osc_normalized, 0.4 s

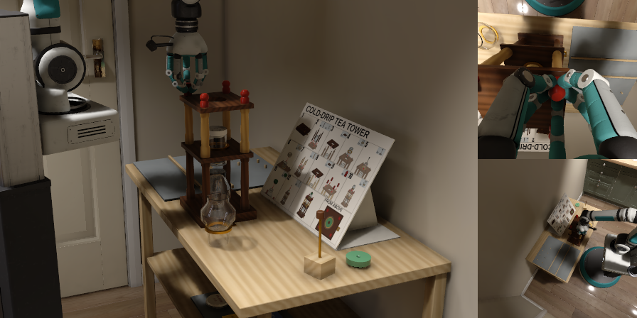R 391 -69 343, 0 0 -100, 92 40 0, 13, tips 0 -15 144, 14 -5 144, 8 12 145, -9 12 145, -14 -5 145. Base. Camera -581 -1522 715, 59 75 -31, 79 -62 0

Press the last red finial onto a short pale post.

[-0.002, -0.001, -0.024, 0.000, 0.000, 0.000, 0.70, 0.000, 0.000, 0.000, 0.000, 0.000, 0.000, 0.000, 0.000, 0.000, -0.007, -0.001, 0.006, 0.000, 0.000, 0.000, 0.000, 0.000, 0.000]
